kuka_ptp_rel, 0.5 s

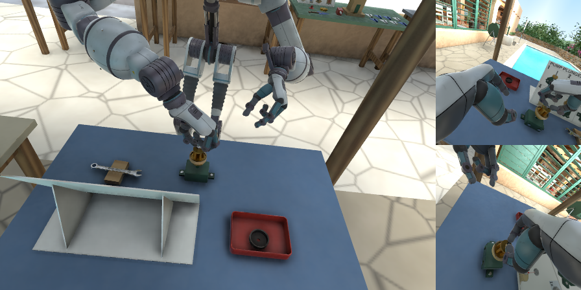R joints 97 19 -90 84 89 -49 -18, 715 170 140, 0 -1 -100, 18 98 -1, 0, tips 24 45 133, 27 73 135, 8 55 82. L joints 4 35 11 139 22 -63 84, 570 316 197, 54 -54 -64, -71 -70 -1, 26, tips 22 -26 153, 22 -90 155, 9 -54 92. Torso joints 506. Camera 1274 307 716, -71 -10 -69, -23 97 10

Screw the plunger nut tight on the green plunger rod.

R: PTP_REL {A1 -2.09, A2 0.52, A3 1.07, A4 9.65, A5 -34.84, A6 -9.10, A7 55.88}
R: SET_thumb({thumb_x 0.1, thumb_y -1.1, thumb_z 0.5})
R: SET_index({index_x 0.1, index_y 0.4, index_z 0.1})
R: SET_middle({middle_x 0.0, middle_y 1.1, middle_z -2.1})
L: PTP_REL {A1 0.07, A2 0.03, A3 0.03, A4 0.06, A5 0.03, A6 -0.06, A7 0.03}
L: GRIP(25.7)
